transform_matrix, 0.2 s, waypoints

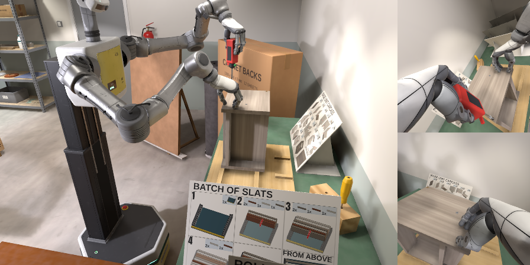R 682 -71 1077, 4 36 -93, 100 -2 3, 24, tips 15 31 134, 24 70 136, 7 71 135, -11 72 132. L 676 144 1247, 6 -1 -100, -82 56 -5, 35, tips 12 -11 136, 25 -62 136, 6 -63 138, -12 -52 131. Base. Camera 807 -1200 1509, -20 87 -45, 98 21 -3
right matrix: 0.013 0.999 0.037 0.682 0.934 -0.025 0.357 -0.071 0.357 0.030 -0.934 1.077; gripper: 0.024; thumb: 0.015 0.031 0.134; index: 0.024 0.070 0.136; middle: 0.007 0.071 0.135; ring: -0.011 0.072 0.132
left matrix: -0.564 -0.824 0.057 0.676 -0.825 0.564 -0.011 0.144 -0.024 -0.053 -0.998 1.247; gripper: 0.035; thumb: 0.012 -0.011 0.136; index: 0.025 -0.062 0.136; middle: 0.006 -0.063 0.138; ring: -0.012 -0.052 0.131
base: 0.000 0.000 0.000

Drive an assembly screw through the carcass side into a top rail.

right matrix: 0.025 1.000 0.006 0.683 0.928 -0.025 0.371 -0.069 0.371 -0.003 -0.929 1.061; gripper: 0.023; thumb: 0.016 0.030 0.134; middle: 0.007 0.070 0.135; ring: -0.013 0.081 0.136
left matrix: -0.572 -0.819 0.043 0.679 -0.820 0.572 -0.017 0.144 -0.011 -0.045 -0.999 1.236; gripper: 0.021; thumb: 0.014 -0.058 0.127; index: 0.019 -0.031 0.119; middle: 0.005 -0.041 0.126; ring: -0.012 -0.053 0.132
base: -0.001 0.000 0.000
